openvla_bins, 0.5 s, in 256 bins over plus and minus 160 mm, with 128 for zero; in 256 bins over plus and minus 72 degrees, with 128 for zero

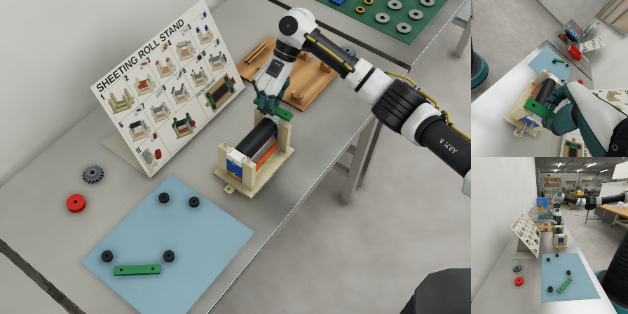R 98 -129 1392, 0 57 82, -61 65 -45, 17, tips 13 30 125, 23 61 125, 6 62 125, -10 43 56, -22 42 51. Base. Camera 1233, 0 -57 -82

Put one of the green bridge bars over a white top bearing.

129 130 127 128 128 128 6 129 128 128 128 128 128 128 127 127 128 128 128 128 128 128 128 128 128
